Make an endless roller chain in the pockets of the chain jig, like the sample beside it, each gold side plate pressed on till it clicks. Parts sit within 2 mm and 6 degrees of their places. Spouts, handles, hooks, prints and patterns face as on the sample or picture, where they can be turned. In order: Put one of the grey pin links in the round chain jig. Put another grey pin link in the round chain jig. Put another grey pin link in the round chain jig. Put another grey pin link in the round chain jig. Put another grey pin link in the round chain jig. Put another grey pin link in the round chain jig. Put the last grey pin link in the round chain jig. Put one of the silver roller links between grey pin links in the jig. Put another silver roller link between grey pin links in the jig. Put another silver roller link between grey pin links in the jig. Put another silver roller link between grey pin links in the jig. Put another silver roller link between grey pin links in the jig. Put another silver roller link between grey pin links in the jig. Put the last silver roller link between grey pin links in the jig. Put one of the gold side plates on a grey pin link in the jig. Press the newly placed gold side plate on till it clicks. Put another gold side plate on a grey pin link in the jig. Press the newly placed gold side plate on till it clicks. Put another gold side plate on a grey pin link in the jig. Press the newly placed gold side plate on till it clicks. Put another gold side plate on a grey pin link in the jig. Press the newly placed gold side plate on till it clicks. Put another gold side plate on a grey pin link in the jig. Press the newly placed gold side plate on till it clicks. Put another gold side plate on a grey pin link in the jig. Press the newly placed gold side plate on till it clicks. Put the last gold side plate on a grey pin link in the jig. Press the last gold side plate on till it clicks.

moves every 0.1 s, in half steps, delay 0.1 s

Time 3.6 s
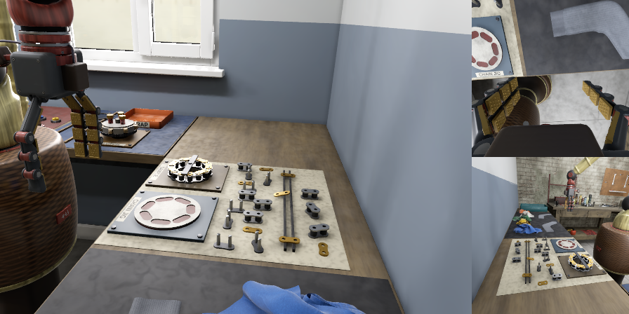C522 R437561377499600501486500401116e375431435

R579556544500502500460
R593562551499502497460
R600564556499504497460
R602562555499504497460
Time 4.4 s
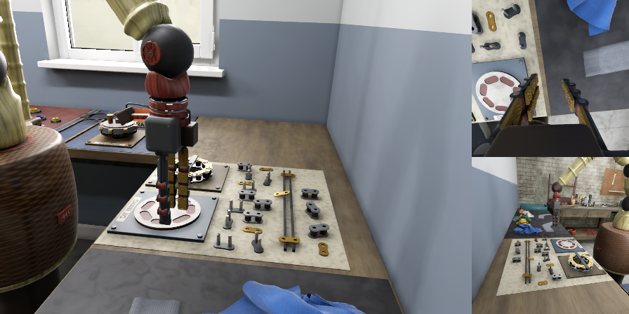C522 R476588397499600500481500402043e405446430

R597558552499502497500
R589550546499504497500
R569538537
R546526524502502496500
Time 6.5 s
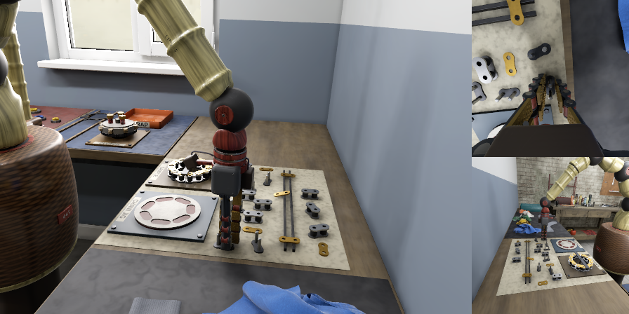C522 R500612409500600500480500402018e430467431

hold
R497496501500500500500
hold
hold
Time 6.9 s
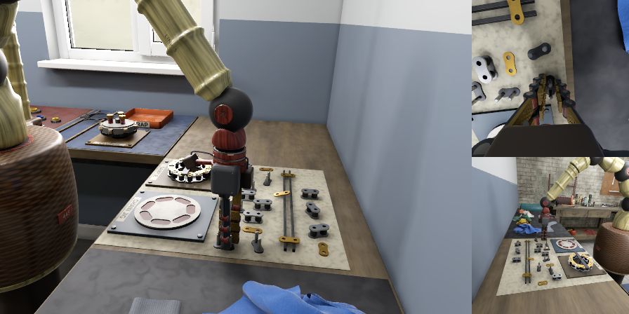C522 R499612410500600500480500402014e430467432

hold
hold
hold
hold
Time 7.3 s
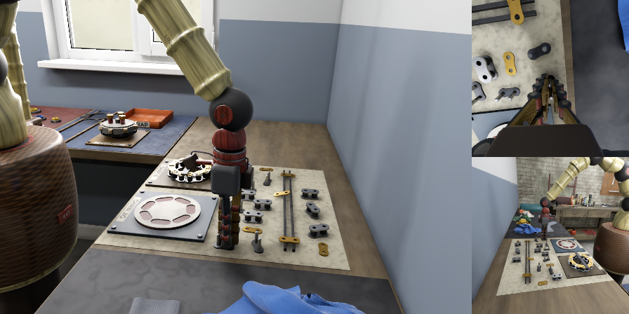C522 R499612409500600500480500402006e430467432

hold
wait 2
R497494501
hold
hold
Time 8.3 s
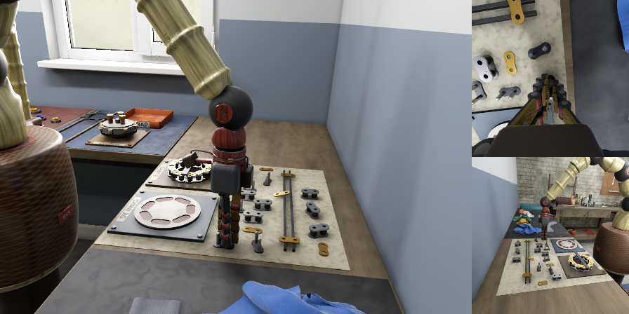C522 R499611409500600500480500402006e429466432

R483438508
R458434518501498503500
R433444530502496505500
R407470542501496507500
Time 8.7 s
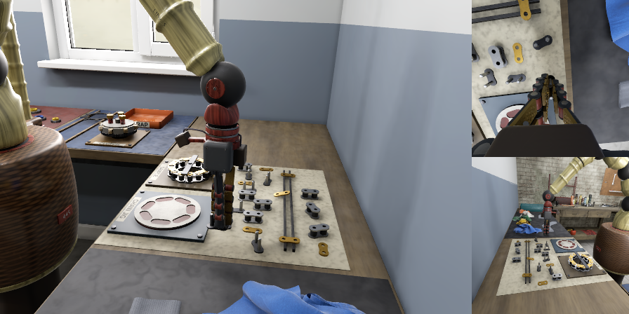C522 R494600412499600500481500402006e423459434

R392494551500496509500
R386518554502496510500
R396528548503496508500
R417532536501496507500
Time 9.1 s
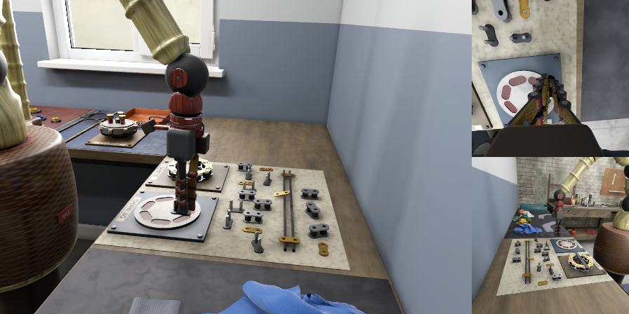C522 R472600422495600500483500401006e412450439

R445528523502496505500
R473520511
R488510503
R496502500
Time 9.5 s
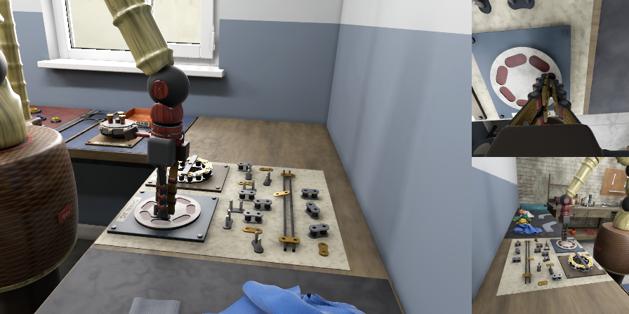C522 R462605427492600501486500401006e411450441

hold
hold
R498504499
R498510499
R496512498
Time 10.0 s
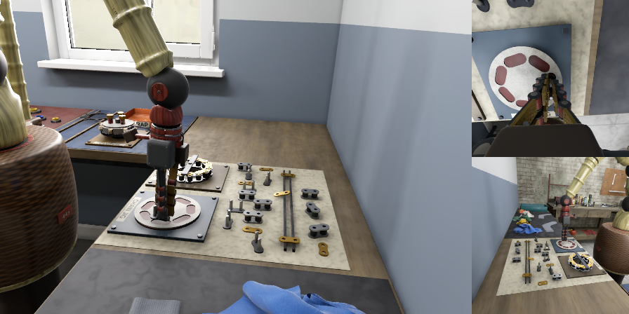C522 R462607427492600501486500401006e411450441

R498506499
R499502497
hold
R501500498
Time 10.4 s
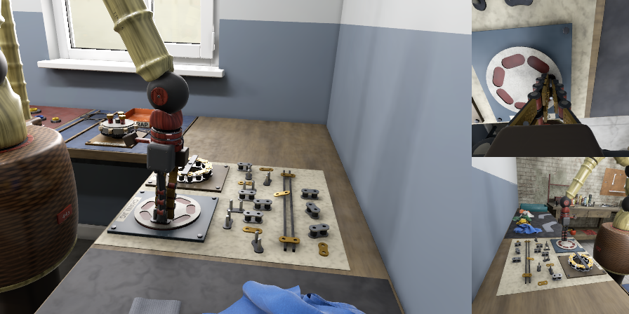C522 R462608426492600501486500401006e412451440

R503498499498498499500
R500496500498498495500
R496496500499500488500
R496498500500502487500
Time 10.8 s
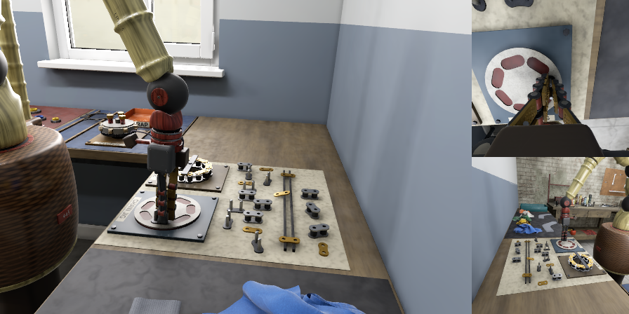C522 R463609426494600500486499401006e412451441

R496498500498500490500
R496500500498500495500
R498498499
hold
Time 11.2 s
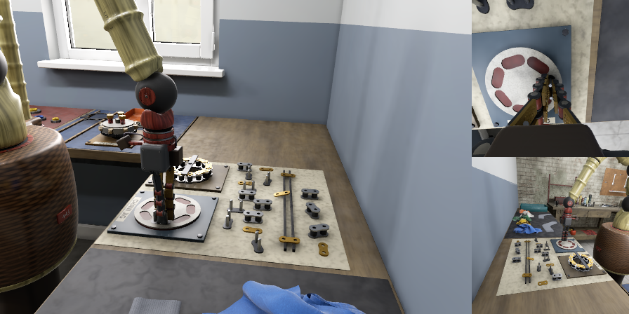C522 R462609426500600499486499401006e410450441

hold
R498496499500500500512
hold
hold
hold
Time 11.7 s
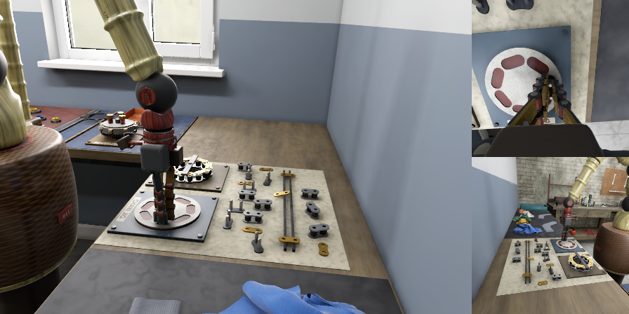C522 R462609426500600499486499401006e410450441

hold
hold
hold
hold
R498492499
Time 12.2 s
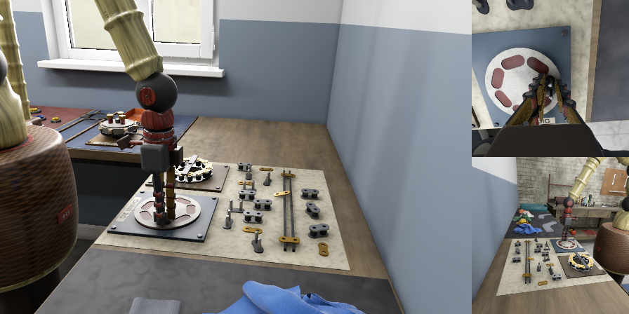C522 R462609426500600499486499401018e410450441

R497482501
R497458501
R501440503
R518436509
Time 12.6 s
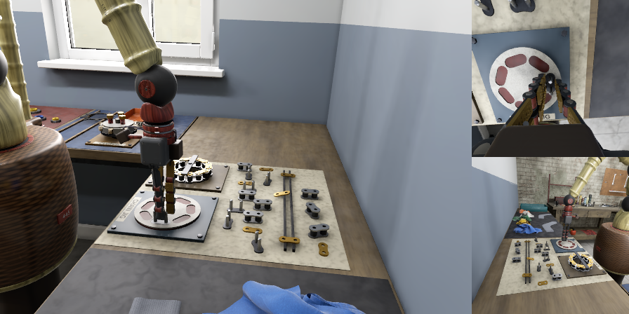C522 R462604426501600499486499401018e407448442

R535448519500498500500
R567466532
R591486545502498501500
R609500556502498501500
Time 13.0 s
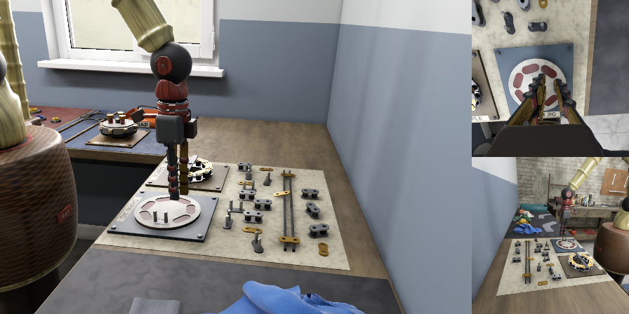C522 R472595431500600499487499401018e405444445

R614508558
R610518557501498498500
R600526551
R576532540501498498500
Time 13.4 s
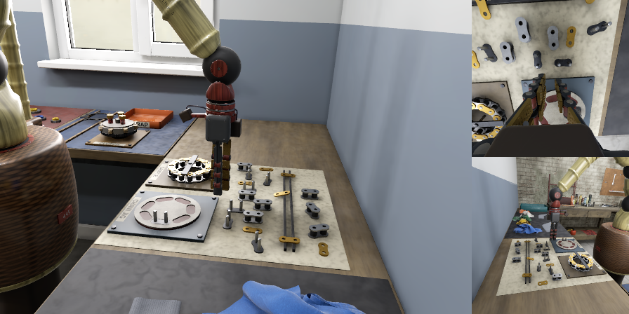C522 R496598443499600499488499401018e420453450

R552528525
R524520511
R508508502
hold
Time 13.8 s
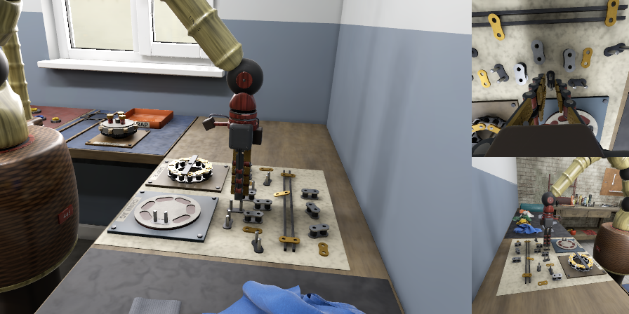C522 R506603448499600499489499401018e429461453

hold
hold
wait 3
R497498496
hold
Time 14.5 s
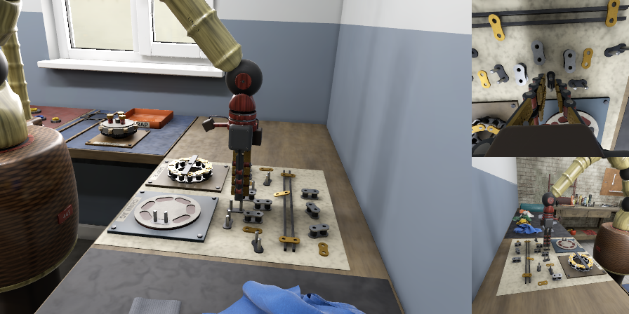C522 R506604448500600499489499401018e429462453

hold
hold
R496502498500498500500
R496512498
R496526498
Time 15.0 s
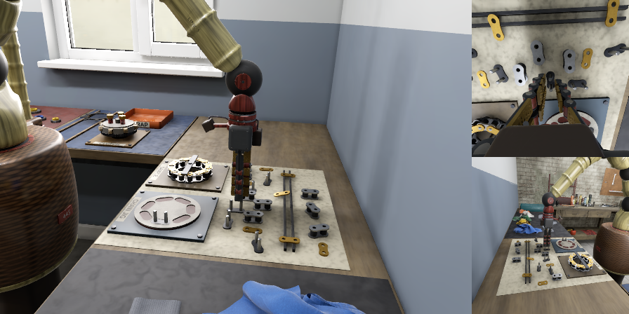C522 R506604448500600499489499401018e430462452

R496534498
R496530498
R499518497501500498500
hold
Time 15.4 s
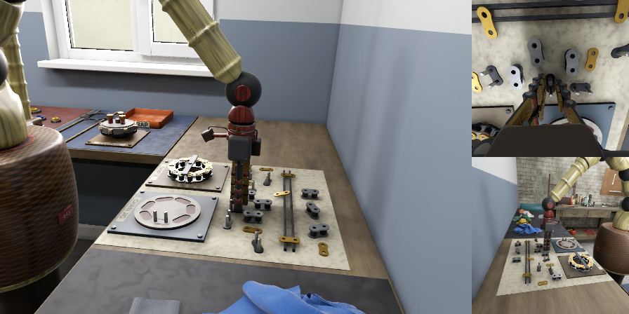C522 R505611448500600499490499401018e432466452

R496500498
hold
R496496498500500500482
R498496499
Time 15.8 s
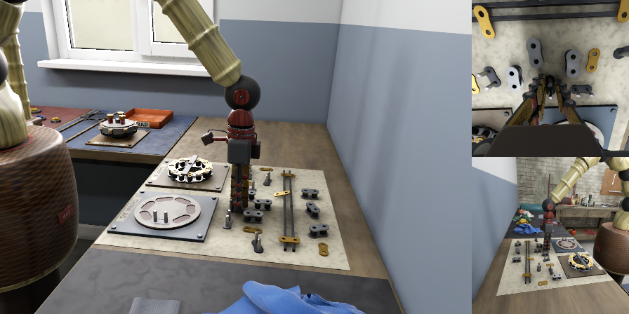C522 R505612448500600500490500401018e433466452

hold
hold
hold
hold
hold
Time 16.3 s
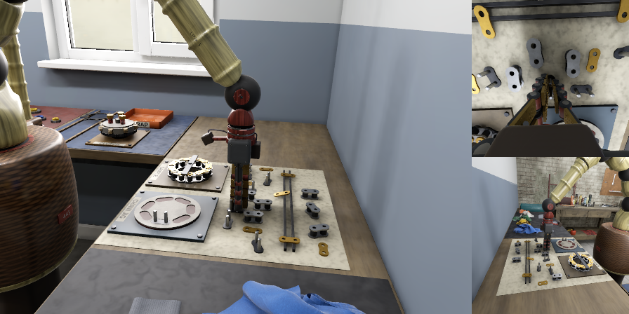C522 R505612448500600500490500401007e433466452

hold
hold
hold
hold
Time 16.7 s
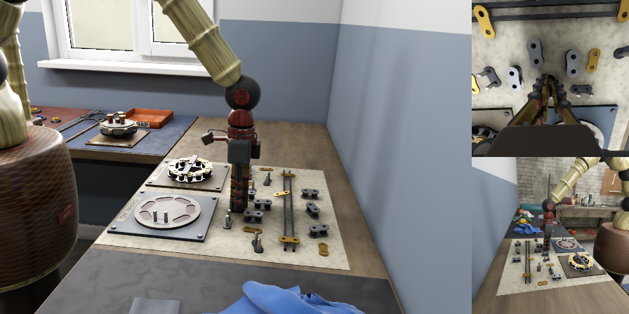C522 R505612448500600500490500401006e433466452

hold
R496490498
R493478497500504500500
R477456492502516501500
R456438486502530501500
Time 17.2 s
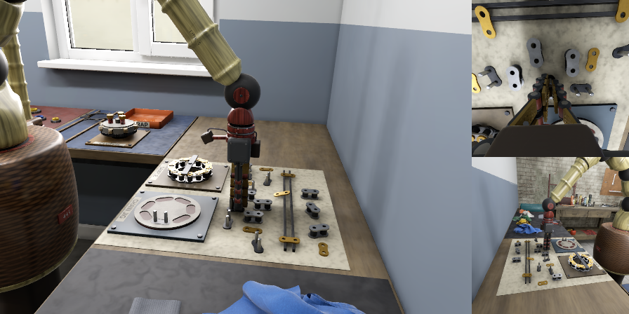C522 R505611448500600500489500401006e432465452

R425434476501542503500
R397444469500548504500
R378464463502550505500
R371484459502552505500
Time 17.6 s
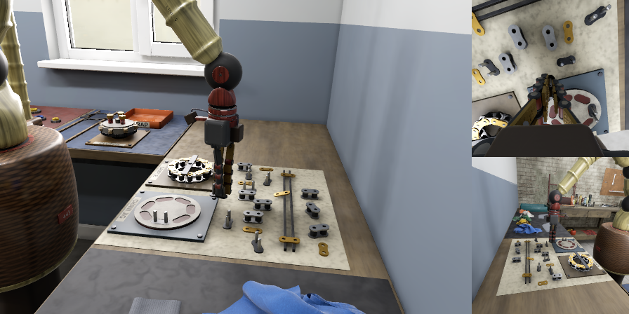C522 R491599443500600500463500407006e419453450

R369502458504552506500
R372512462504552506500
R386524466502550505500
R407532472502548505500
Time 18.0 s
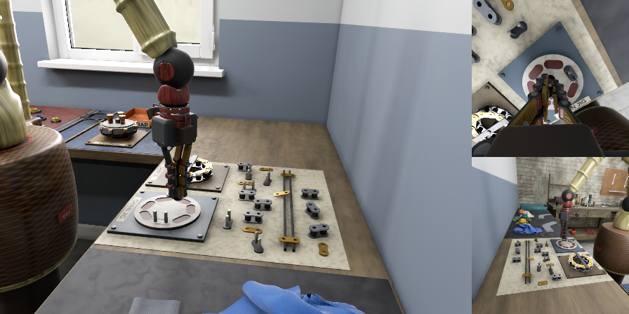C522 R465598435498600504431501427006e405445446

R442536482501536503500
R469532490501522503500
R487522498499510502500
R496510500
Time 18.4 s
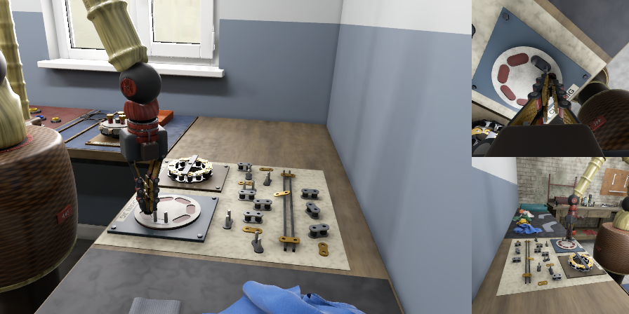C522 R452605431497600505415500448006e403446442

hold
hold
hold
hold
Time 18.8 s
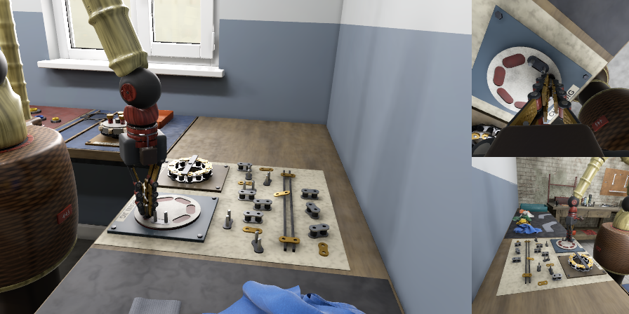C522 R451607432496600505414500449006e404447442

R498504499
R496508500
R497506501
R500502500
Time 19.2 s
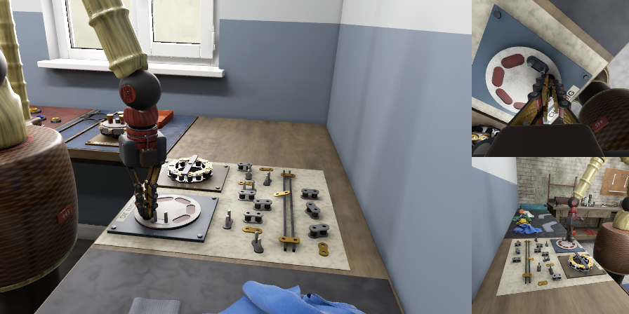C522 R451608432496600505414500449006e405447442

R501502498
R500502496
R500502496497500496500
R498500499494500495500
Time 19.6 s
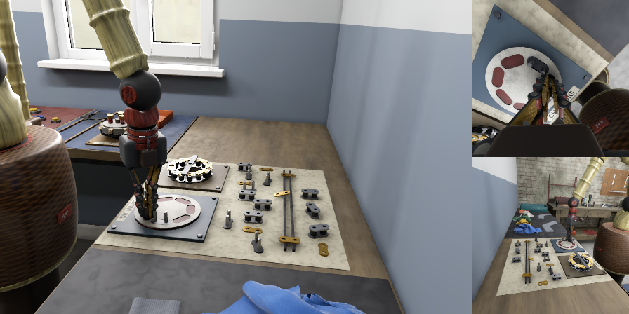C522 R451608431496600505414500449006e405448441

R496498498490500493500
R497498501494500495500
hold
hold
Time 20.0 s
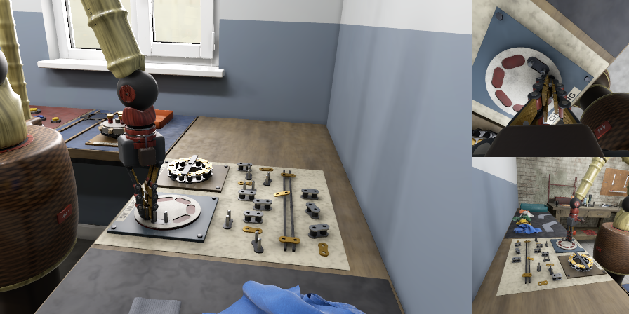C522 R451609432500600500414500449006e404447443

R498498499500500500512
hold
hold
hold
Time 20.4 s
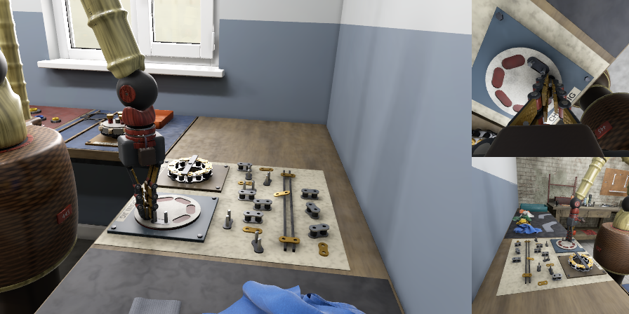C522 R451609432500600500414500449007e404447444

hold
hold
hold
hold
R496490498
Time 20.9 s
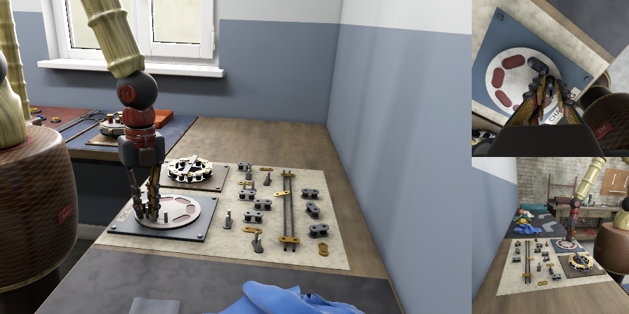C522 R451609432500600500414500449018e404447444

R496480498
R498458499
R503442499500504500500
R521436499500514500500
